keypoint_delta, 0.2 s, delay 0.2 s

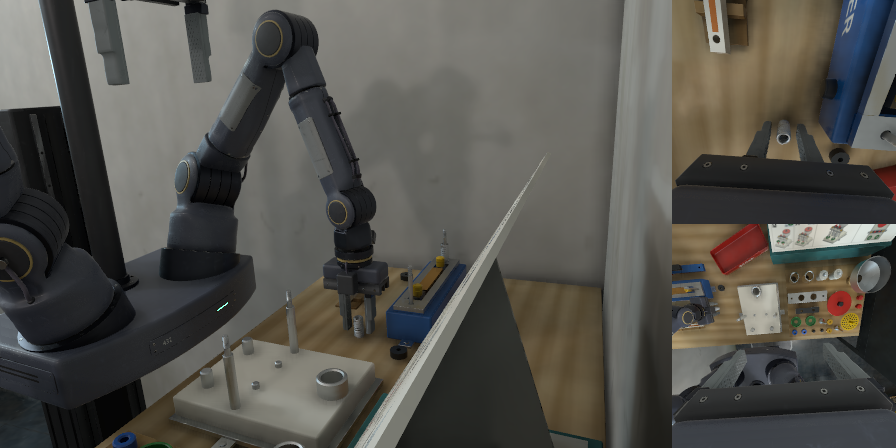R -181 -33 548, 0 100 0, -44 0 -90, 110. L 11 420 839, 0 100 0, 89 0 -45, 35. Base. Camera 445, -2 26 97, 100 7 0

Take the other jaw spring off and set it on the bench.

R500500500500500500500500500 L502468501 B500500500
